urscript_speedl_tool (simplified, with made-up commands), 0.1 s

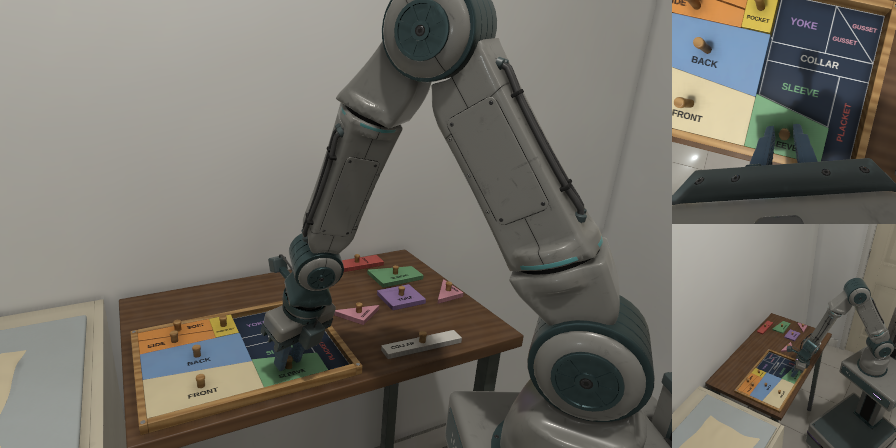R -71 516 694, -22 95 24, 74 0 67, 25. Base. Camera 554, 1 36 93, 100 -2 0

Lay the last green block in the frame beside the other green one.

speedl(in_tool([0.024, 0.009, -0.055, 0.00, 0.00, 0.00]), a=5)
rq_move(198)
set_base([0.000, 0.000, 0.00])
